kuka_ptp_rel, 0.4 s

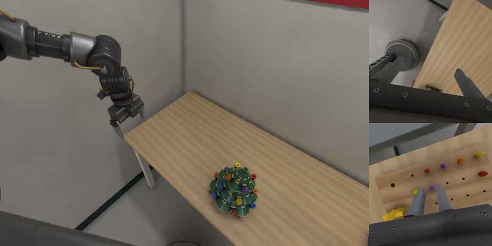R joints 65 77 -125 81 -44 -13 -136, 228 -706 70, -19 -28 -94, -82 58 0, 25. L joints 114 38 -126 110 -64 11 49, 501 300 338, 0 0 -100, 94 -34 0, 110. Torso joints 939. Base. Camera 127 15 813, 66 13 -74, 19 -98 0

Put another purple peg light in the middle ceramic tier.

R: PTP_REL {A1 -5.43, A2 -4.57, A3 -0.42, A4 -5.04, A5 4.59, A6 1.57, A7 2.00}
L: PTP_REL {A1 0.10, A2 0.15, A3 0.02, A4 0.36, A5 -0.02, A6 -0.14, A7 0.19}
